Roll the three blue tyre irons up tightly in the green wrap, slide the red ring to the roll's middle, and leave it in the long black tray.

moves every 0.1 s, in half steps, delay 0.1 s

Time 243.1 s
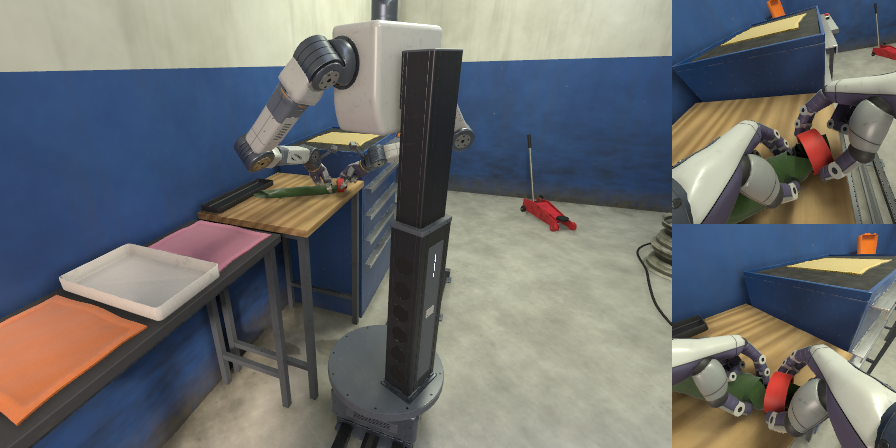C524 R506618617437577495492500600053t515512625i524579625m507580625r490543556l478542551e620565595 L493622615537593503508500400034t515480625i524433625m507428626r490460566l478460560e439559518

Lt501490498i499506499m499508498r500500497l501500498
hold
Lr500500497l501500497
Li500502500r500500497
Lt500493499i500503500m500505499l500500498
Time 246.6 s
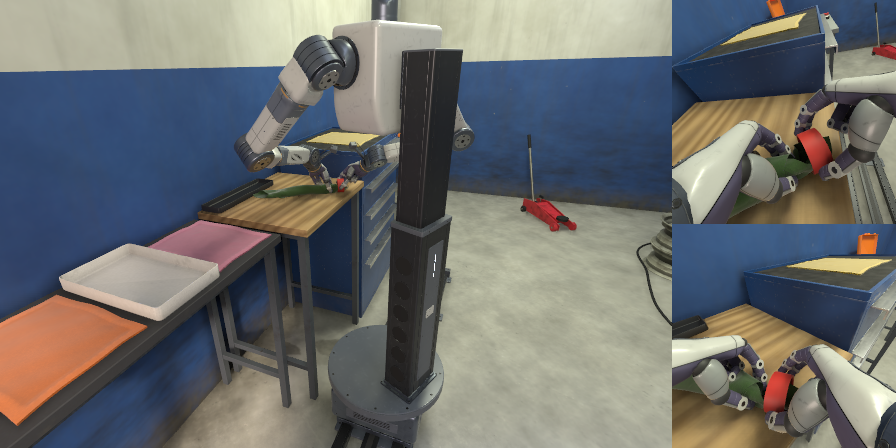C524 R506618617437577495492500600053t515512625i524579625m507580625r490543556l478542551e620565594 L493622615537593503508500400017t515472625i524442625m507438625r491460565l479461559e439559518

hold
hold
hold
hold
hold
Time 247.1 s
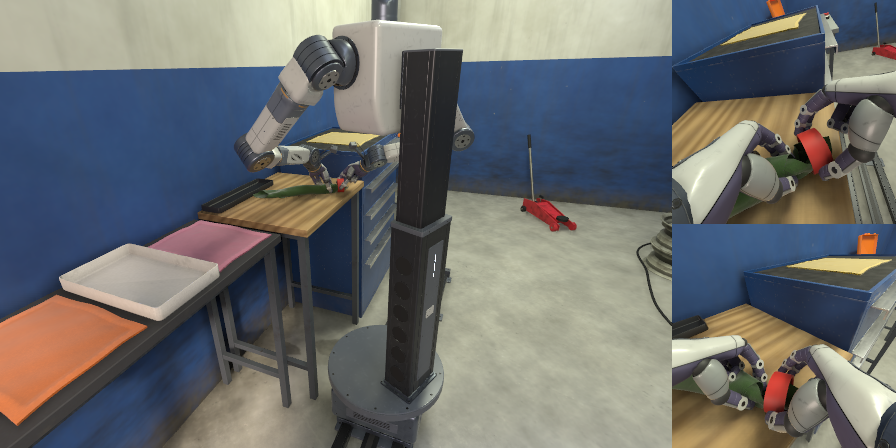C524 R506618617437577495492500600053t515512625i524579625m507580625r490543556l478542551e620565595 L493622615537593503508500400017t515472625i524442625m507438625r491460565l479461559e440559518

hold
hold
hold
hold
hold
hold
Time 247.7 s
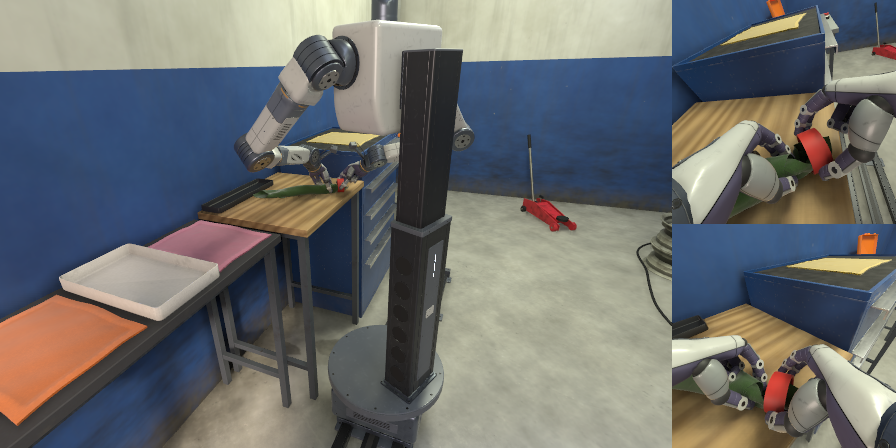C524 R506618617437577495492500600053t515512625i524579625m507580625r490543556l478542551e620565595 L493622615537593503508500400017t515472625i524442625m507438625r491460565l479461559e439559518

hold
hold
R494502499
R489502499e491504505
R487500499
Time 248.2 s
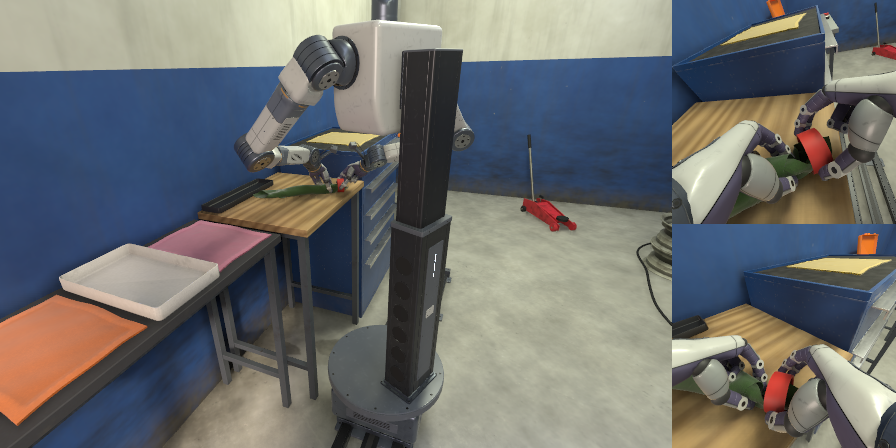C524 R505618617437577495492500600053t515512625i524579625m507580625r490543556l478542551e619565595 L493622615537593503508500400017t515472625i524442625m507438625r491460565l479461559e439559518

R489500499
R492502498
hold
hold
hold
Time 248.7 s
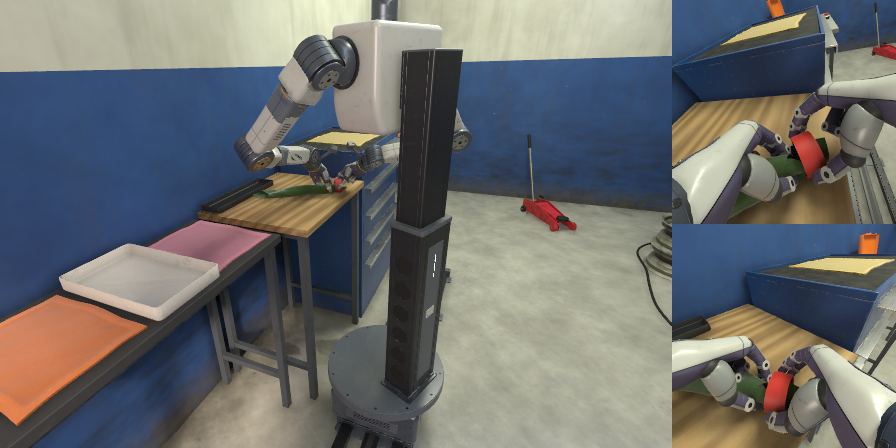C524 R503618616437577495492500600053t515512625i524579625m507580625r490543556l478542551e617566595 L493622615537593503508500400017t515472625i524443625m507438625r491460565l479461559e440559518

hold
hold
hold
hold
hold
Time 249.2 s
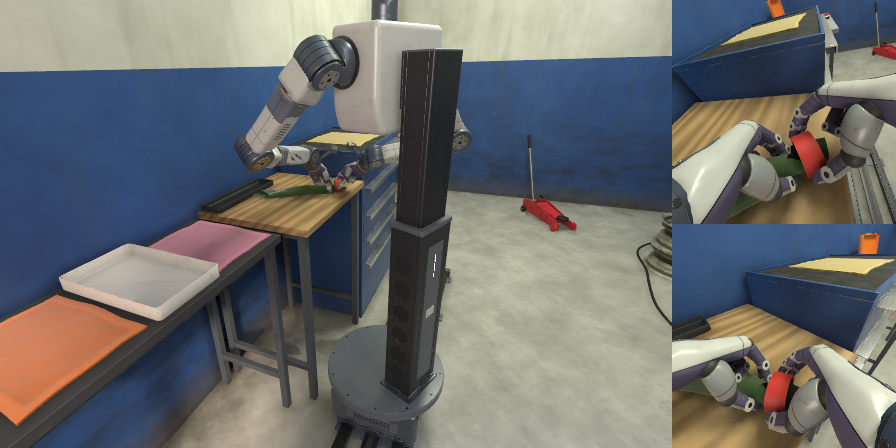C524 R503618616437577495492500600053t515512625i524579625m507580625r490543556l478542551e617566595 L493622615537593503508500400017t515472625i524443625m507438625r491460565l479461559e440559518

hold
hold
hold
hold
hold
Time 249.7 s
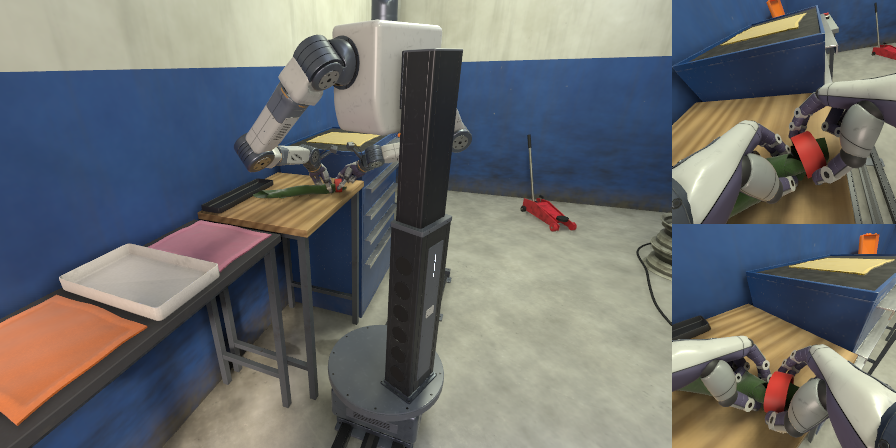C524 R503618616437577495492500600053t515512625i524579625m507580625r490543556l478542551e617566595 L493622615537593503508500400017t515472625i524443625m507438625r491460565l479461559e440559518

hold
hold
hold
hold
hold
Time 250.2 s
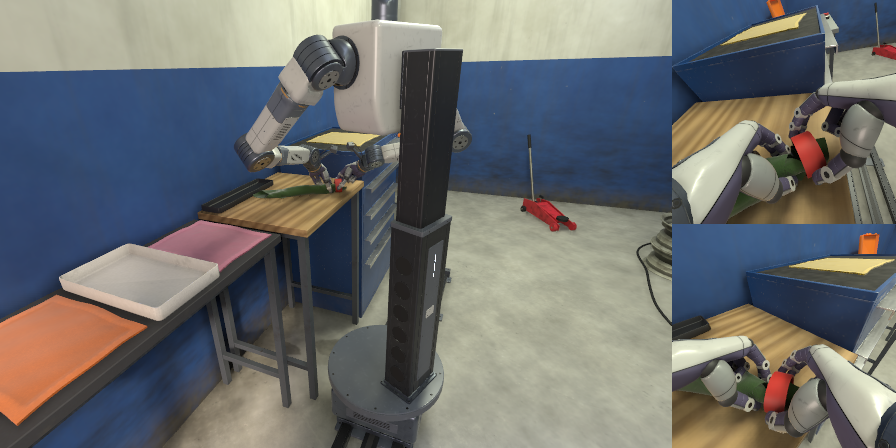C524 R503618616437577495492500600053t515512625i524579625m507580625r490543556l478542551e617566595 L493622615537593503508500400017t515472625i524443625m507438625r491460565l479461559e440559518

hold
hold
hold
hold
hold
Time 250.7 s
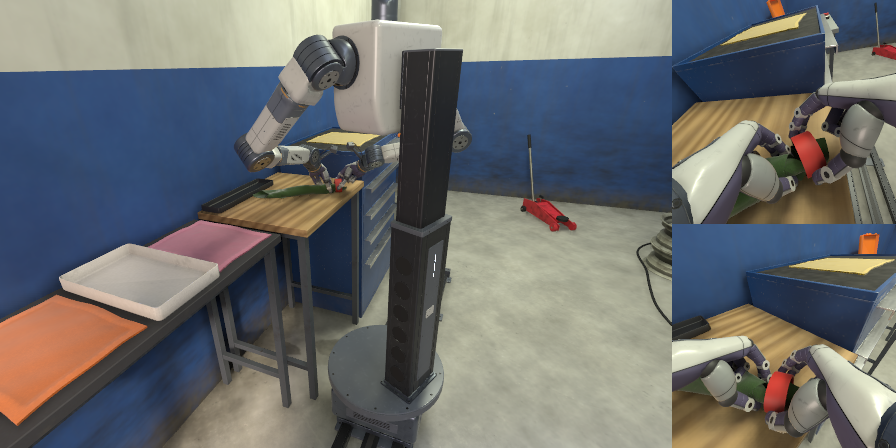C524 R503618616437577495492500600053t515512625i524579625m507580625r490543556l478542551e617566595 L493622615537593503508500400017t515472625i524443625m507438625r491460565l479461559e440559518

hold
hold
hold
hold
hold
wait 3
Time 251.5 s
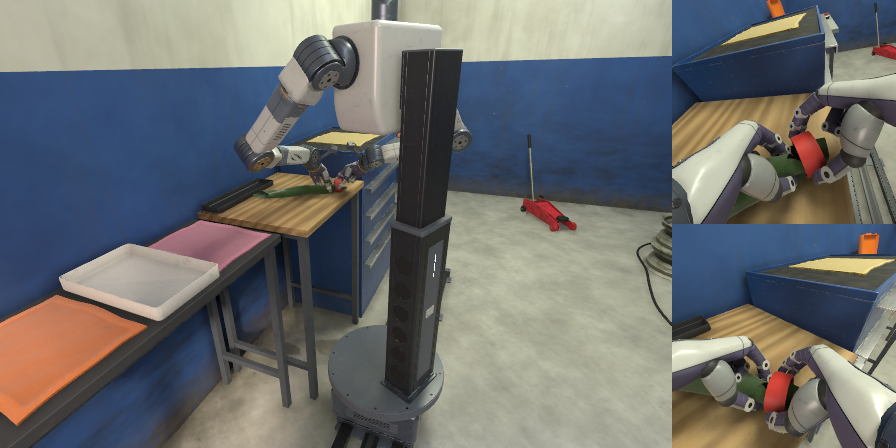C524 R503618616437577495492500600053t515512625i524579625m507580625r490543556l478542551e617566595 L493622615537593503508500400017t515472625i524443625m507438625r491460565l479461559e440559518

hold
hold
hold
hold
hold
hold
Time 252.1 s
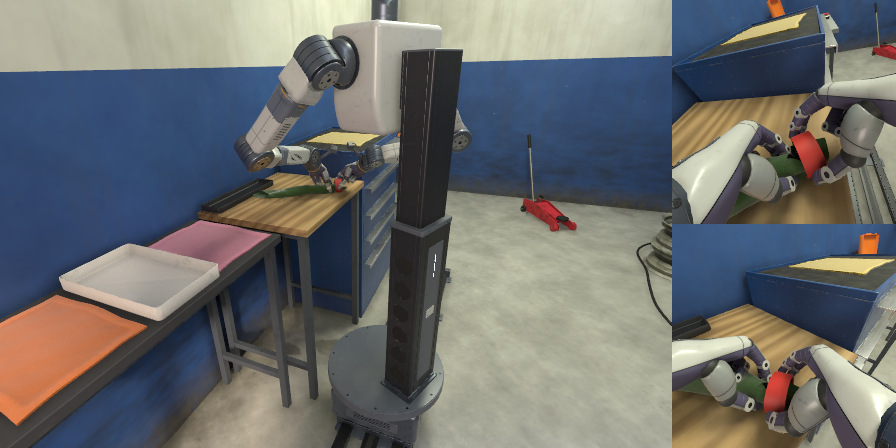C524 R503618616437577495492500600053t515512625i524579625m507580625r490543556l478542551e617566595 L493622615537593503508500400017t515472625i524443625m507438625r491460565l479461559e440559518

hold
hold
hold
hold
hold
hold
